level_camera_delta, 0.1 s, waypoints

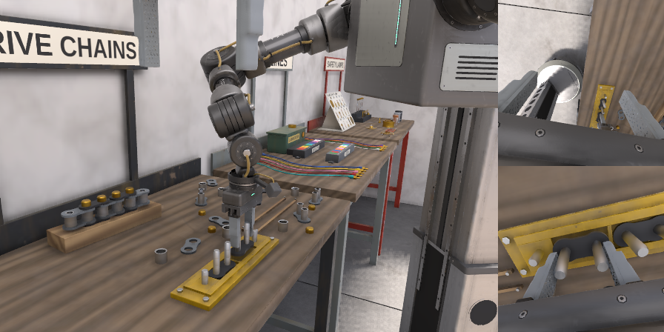R -5 382 826, 0 100 0, -45 0 -89, 58. L -52 -8 377, 1 100 0, -83 0 56, 110. Base. Camera 440, 1 25 97, 100 -3 0

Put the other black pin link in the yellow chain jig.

R500505500500501500490 L500500500500501501500 B501500501
